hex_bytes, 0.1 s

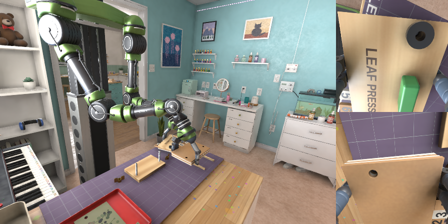R 99 411 647, 5 100 5, -75 1 66, 103, tips 0 -59 146, 12 61 147, -12 61 147. L 54 476 906, -2 100 -3, 91 1 -42, 104, tips 0 61 146, 12 -60 147, -12 -60 147. Base. Camera 1370, 1 30 96, 100 -4 0

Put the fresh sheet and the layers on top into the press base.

8D68B17ED8008008004BE8008008008008008008008008008008008008008008004AE800800800800800800800800800800800800
